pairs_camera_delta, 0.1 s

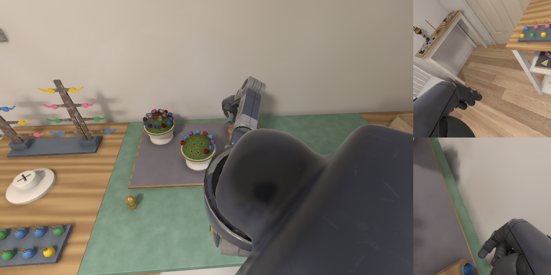R 110 -93 924, 13 65 75, -61 -54 58, 17, tips 15 25 124, 15 69 126, 6 43 74, -10 40 66, -21 39 59. L -559 437 35, 0 73 68, 87 34 -36, 96, tips 15 12 123, 21 -106 124, 4 -106 125, -13 -107 122, -28 -104 102. Base. Head -60 43. Camera 638, 0 -73 -68

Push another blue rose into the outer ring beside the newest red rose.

R: position x=+0 y=+7 z=+7 rotation rx=+0.0 ry=+0.0 rz=-0.1 thumb thumb_x=+0 thumb_y=+0 thumb_z=+0 index index_x=+0 index_y=+0 index_z=+0 middle middle_x=+0 middle_y=+0 middle_z=+0 ring ring_x=+0 ring_y=+0 ring_z=+0 little little_x=+0 little_y=+0 little_z=+0 | L: position x=+0 y=+0 z=+0 rotation rx=+0.1 ry=+0.0 rz=+0.0 | base forward=+0 left=+0 turn_left=+0.0 | head pan=+0.2 tilt=+0.0
